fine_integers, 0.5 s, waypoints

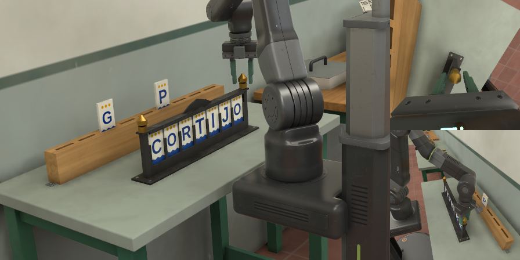R 416 -297 165, 0 0 -100, -90 -44 0, 40. Base. Camera -732 1320 671, 61 -73 -32, -78 -62 -7
41555,-29670,16497,26643,-16567,-12,3964,0,0,0

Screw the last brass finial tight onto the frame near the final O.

41618,-29748,16540,26642,-16580,-22,0,-19,18,1
